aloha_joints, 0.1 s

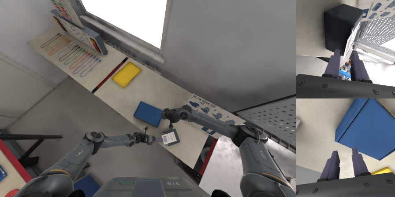R joints 37 42 -79 103 -42 -48 101, 403 -136 183, 31 13 -94, -33 95 2, 30. L joints 29 13 -120 58 20 31 -47, 188 -109 85, -10 -95 -29, 9 -29 95, 26. Torso joints 748. Base. Head 0 69. Camera 216 0 1005, 36 0 -93, 0 -100 0
[0.498, 0.227, -2.095, 1.016, 0.349, 0.545, -0.818, 0.28, 0.644, 0.728, -1.373, 1.795, -0.740, -0.841, 1.759, 0.32, 0.748, 0.000, 0.000, 0.000, 0.000, 1.200]

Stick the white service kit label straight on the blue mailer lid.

[0.486, 0.187, -2.082, 0.963, 0.338, 0.552, -0.811, 0.28, 0.645, 0.728, -1.373, 1.796, -0.739, -0.841, 1.759, 0.32, 0.748, 0.000, 0.000, 0.000, -0.001, 1.200]
